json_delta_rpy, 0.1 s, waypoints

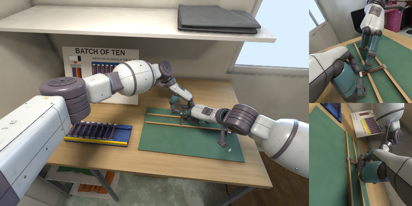R 663 -214 39, 42 -11 -90, 59 79 18, 0, tips 44 96 117, 40 127 153, 8 49 80. L 726 -147 14, -31 0 -95, 15 99 -5, 9, tips 24 -37 133, 26 -79 135, 8 -54 92. Base. Head 0 46. Camera 203 0 631, 70 0 -72, 0 -100 0

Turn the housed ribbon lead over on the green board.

{"right": {"position": {"x": -10.0, "y": -35.0, "z": 45.0}, "rotation": {"roll": 0.0, "pitch": 0.3, "yaw": -0.1}, "thumb": {"thumb_x": 0.0, "thumb_y": 0.5, "thumb_z": 0.5}, "index": {"index_x": 0.0, "index_y": 8.3, "index_z": -2.6}, "middle": {"middle_x": 0.0, "middle_y": 0.0, "middle_z": -0.1}}, "left": {"position": {"x": 0.2, "y": 0.1, "z": -1.6}, "rotation": {"roll": -0.5, "pitch": 0.2, "yaw": 0.5}, "thumb": {"thumb_x": 0.1, "thumb_y": -0.2, "thumb_z": 0.0}, "index": {"index_x": 0.0, "index_y": 0.0, "index_z": -0.1}, "middle": {"middle_x": 0.0, "middle_y": -0.1, "middle_z": 0.0}}, "base": {"forward": 0.0, "left": 0.1, "turn_left": 0.0}, "head": {"pan": 0.2, "tilt": 0.1}}
